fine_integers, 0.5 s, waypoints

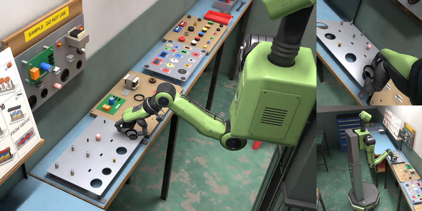R 448 -145 29, 1 0 -100, 100 3 1, 26, tips 16 19 106, 16 77 108, 7 44 70, -10 41 63. Base. Camera 259 858 1011, 8 -77 -63, -98 -17 8
44827,-14501,2945,21852,22564,113,2636,1627,1936,10624,1593,7743,10766,663,4403,7023,-1027,4114,6255,0,0,0

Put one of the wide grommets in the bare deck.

44940,-14358,2939,21857,22565,103,2507,1643,1990,10674,1622,7559,10788,665,4413,6934,-1026,4113,6265,1,0,1652
